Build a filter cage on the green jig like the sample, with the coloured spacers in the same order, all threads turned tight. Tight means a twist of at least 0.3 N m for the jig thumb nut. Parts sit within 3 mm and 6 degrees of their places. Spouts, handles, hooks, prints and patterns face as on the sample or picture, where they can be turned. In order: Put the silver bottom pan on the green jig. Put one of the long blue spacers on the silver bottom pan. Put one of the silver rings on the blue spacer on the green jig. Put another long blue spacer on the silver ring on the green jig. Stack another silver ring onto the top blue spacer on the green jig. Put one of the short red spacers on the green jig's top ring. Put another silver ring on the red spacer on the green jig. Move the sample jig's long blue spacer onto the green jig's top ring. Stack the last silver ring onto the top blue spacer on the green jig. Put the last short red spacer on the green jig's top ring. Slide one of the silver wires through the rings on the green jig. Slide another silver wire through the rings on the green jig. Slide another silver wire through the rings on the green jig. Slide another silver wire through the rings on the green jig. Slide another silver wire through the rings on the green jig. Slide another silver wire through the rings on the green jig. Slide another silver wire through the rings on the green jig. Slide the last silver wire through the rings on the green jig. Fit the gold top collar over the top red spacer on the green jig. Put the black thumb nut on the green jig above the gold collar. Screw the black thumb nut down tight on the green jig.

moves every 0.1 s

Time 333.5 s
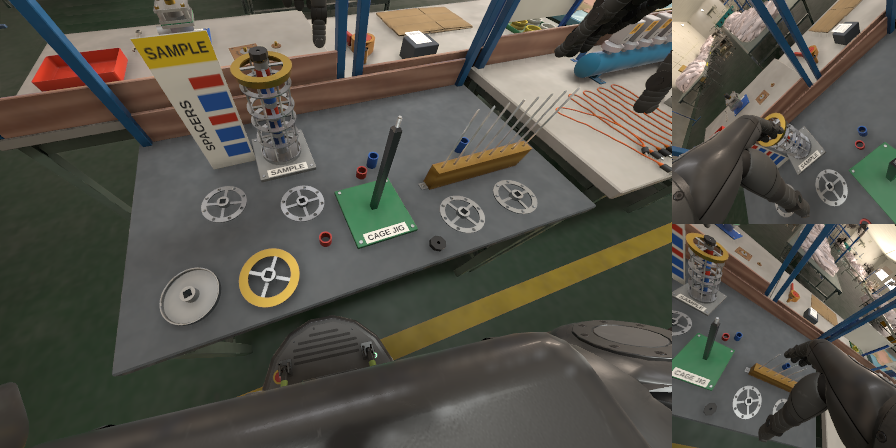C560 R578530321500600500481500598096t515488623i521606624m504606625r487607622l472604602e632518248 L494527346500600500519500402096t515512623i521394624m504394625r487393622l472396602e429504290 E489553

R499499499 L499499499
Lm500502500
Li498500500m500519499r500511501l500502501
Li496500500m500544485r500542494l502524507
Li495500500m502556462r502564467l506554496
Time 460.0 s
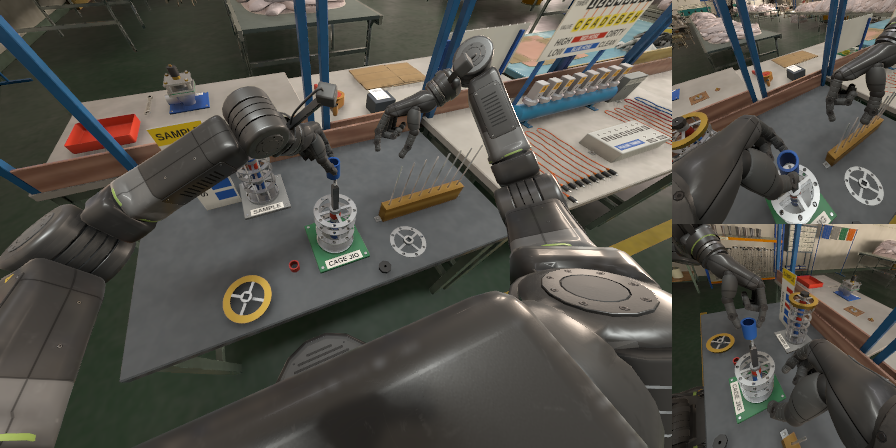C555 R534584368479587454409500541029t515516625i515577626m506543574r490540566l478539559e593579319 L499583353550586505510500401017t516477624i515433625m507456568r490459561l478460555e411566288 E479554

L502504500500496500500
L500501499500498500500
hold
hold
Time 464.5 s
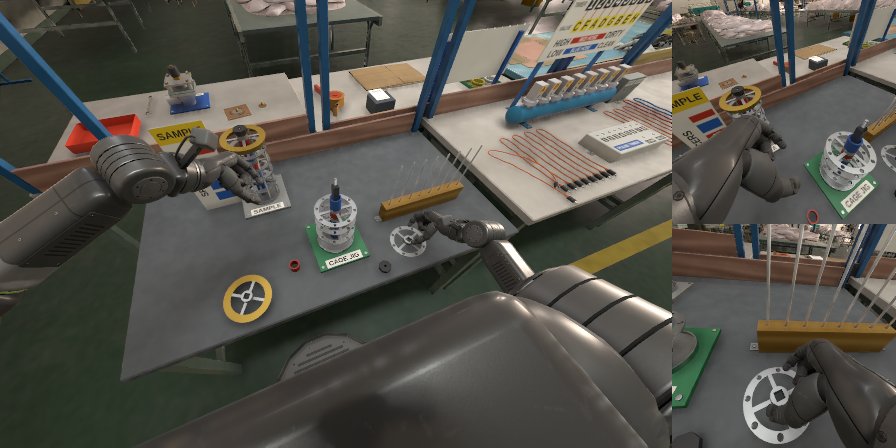C555 R566655353450586502504499600035t515512625i515582626m506543574r490540566l478539559e605609251 L455591340550586507513500401029t515483625i515423626m506456574r490460566l479461560e380569260 E479554

R500507500 L491504497
hold
L499500500
hold
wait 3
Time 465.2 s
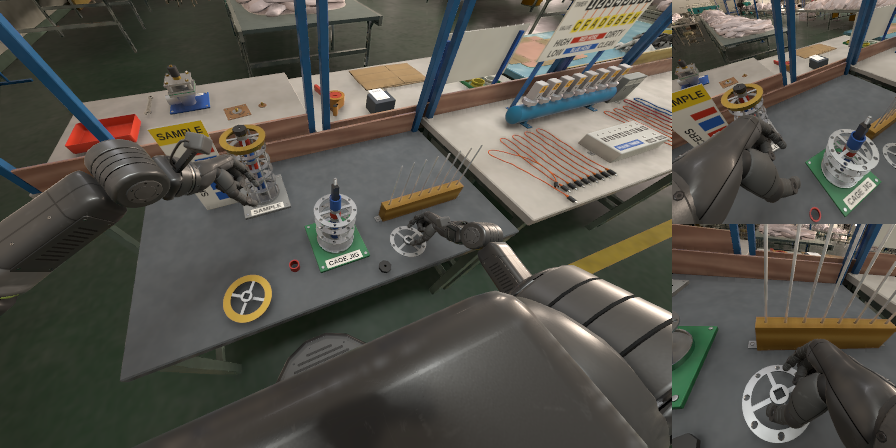C555 R565657353450587502505500600035t515512625i515582626m506543574r490540566l478539559e604610251 L454592340550587507513500401029t515483625i515423626m506456574r490460566l479461560e378569257 E479554

R499500501 L499500501
hold
hold
R500499500
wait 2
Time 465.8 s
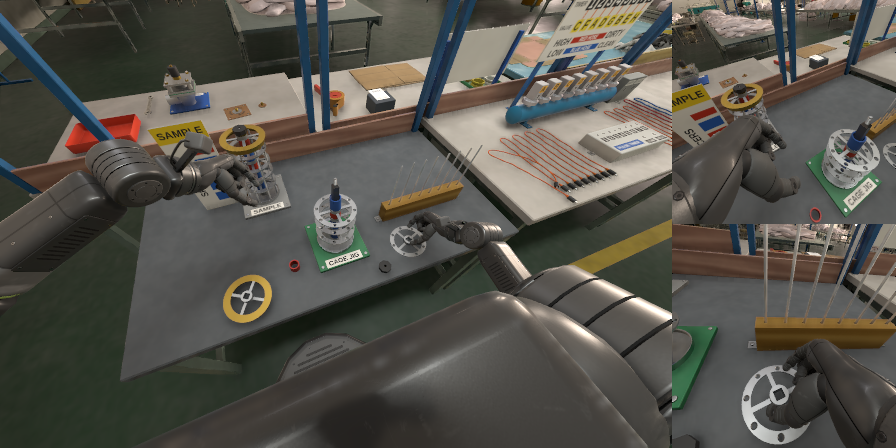C555 R565657353450587502505500600035t515512625i515582626m506543574r490540566l478539559e604610251 L454592340550587507513500401029t515483625i515423626m506456574r490460566l479461560e378569258 E479554

R500505500t500506500i500495500
R500511500
R500515500t500506500 L499500500
R499515500t500505500i500494500
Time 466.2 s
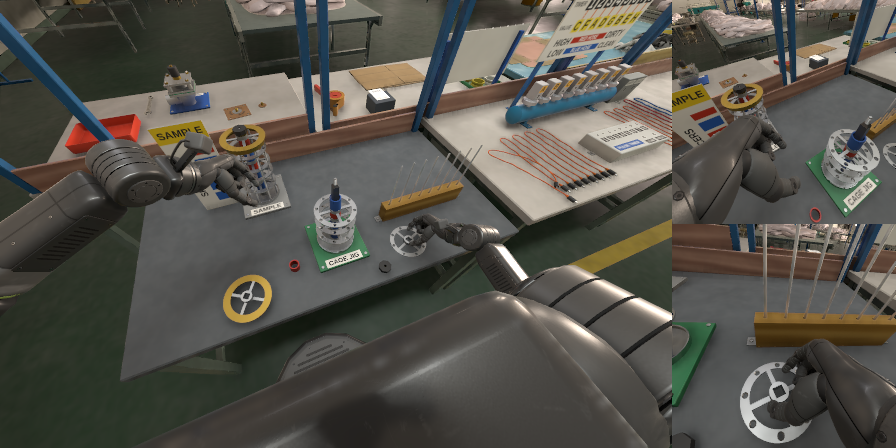C555 R566660353450587502505500600028t515517625i515577626m506543574r490540566l478539559e603611251 L454592340550587507513500401029t515483625i515423626m506456574r490460566l479461560e378569258 E479554

R499513500t500504500i500493500
R499510500t500504500i500493500
R500505500t500505500i500493500
R500502500t500505500i500493500
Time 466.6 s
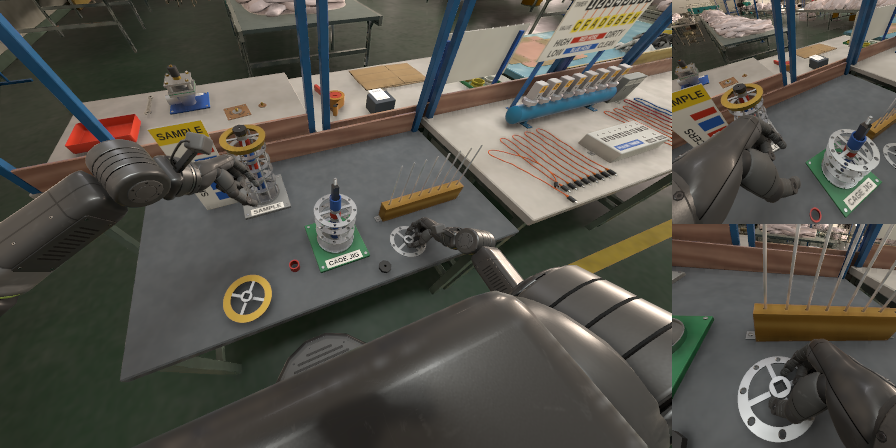C555 R566665353450587502505500600020t515522625i515570626m506543574r490540566l478539559e602612252 L454592340550587507513500401029t515483625i515423626m506456574r490460566l479461560e378569258 E479554

Rt500500499i501493500
Rt500504499i501494499
Rt501512497i502487496m500500498r500500498l501500498
Rt501521495i502482494m500500497r500500497
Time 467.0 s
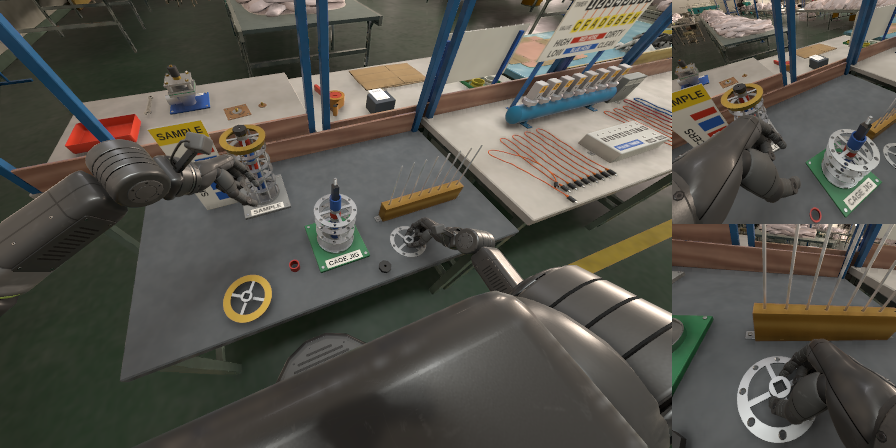C555 R566665353450587502505500600018t515522624i515566626m506543574r490540566l478539559e602612252 L454592340550587507513500401029t515483625i515423626m506456574r490460566l479461560e378569258 E479554

R499500500t502523494i503481493m500500497l501500497
Rm500500497r500500497
Rt501519496i502484495m500500497r500500497l501500497
Rt500512497i501490497m500500497
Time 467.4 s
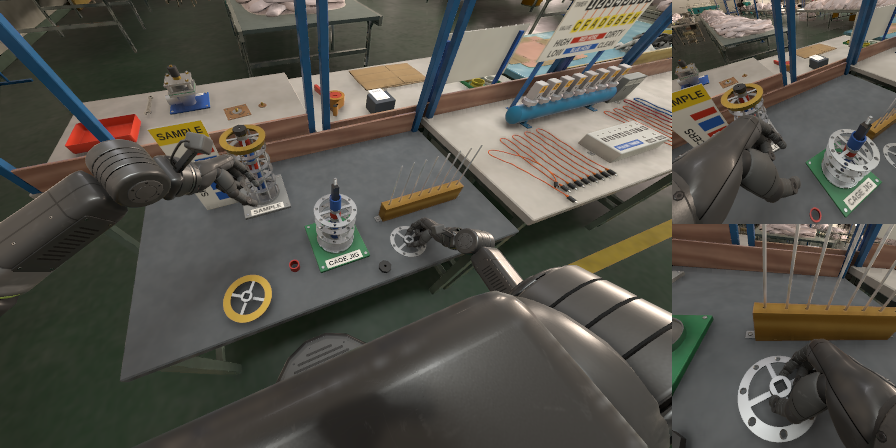C555 R566665353450587502505500600016t516524624i516566625m506543570r490540562l479539556e602612252 L454592340550587507513500401029t515483625i515423626m506456574r490460566l479461560e378569258 E479554

Rt500510498i500491498m500500497r500500497l500500498
R500498499i501491498m500500497l500500498
R500495499m500500497r500501497l500500498
R499488500m500500497l500501498
